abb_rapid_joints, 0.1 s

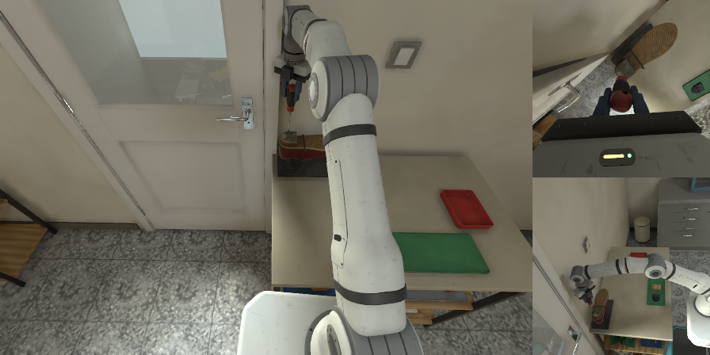R joints -11 49 50 -1 79 42, 752 133 350, 3 0 -100, -51 -86 -1, 33. Torso joints 594. Base. Head 5 50. Camera 0 156 820, 64 5 -77, 8 -100 0
MoveAbsJ [-11.1,49.2,50.4,-0.6,79.0,42.0], vmax, fine, tool0;
g_MoveTo 33.3;
Set_torso [593.9];
Set_base [0.0,0.0,0.0];
Set_head [4.6,50.4];

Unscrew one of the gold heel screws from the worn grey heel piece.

MoveAbsJ [-10.9,49.3,50.0,0.0,79.2,58.2], vmax, fine, tool0;
g_MoveTo 23.6;
Set_base [-0.3,0.0,0.0];
Set_head [4.7,50.3];
